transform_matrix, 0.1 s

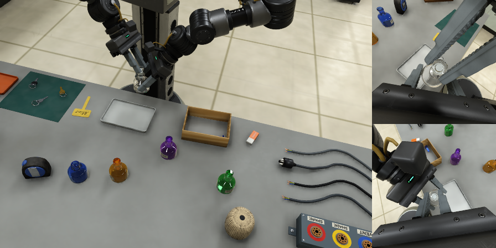R 455 268 986, 3 59 -81, 100 -4 0, 21. L 456 268 922, 43 -52 -74, -77 -64 0, 54. Camera 1121 701 1613, -62 -23 -75, -43 90 8
right matrix: 0.029 0.999 0.025 0.455 0.808 -0.039 0.588 0.268 0.588 0.003 -0.809 0.986; gripper: 0.021
left matrix: 0.472 -0.767 0.434 0.456 -0.567 -0.641 -0.517 0.268 0.675 -0.002 -0.737 0.922; gripper: 0.054

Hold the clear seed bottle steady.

right matrix: 0.029 0.999 0.027 0.455 0.810 -0.039 0.586 0.267 0.586 0.005 -0.810 0.977; gripper: 0.000
left matrix: 0.471 -0.767 0.435 0.456 -0.566 -0.641 -0.518 0.268 0.677 -0.002 -0.736 0.923; gripper: 0.044
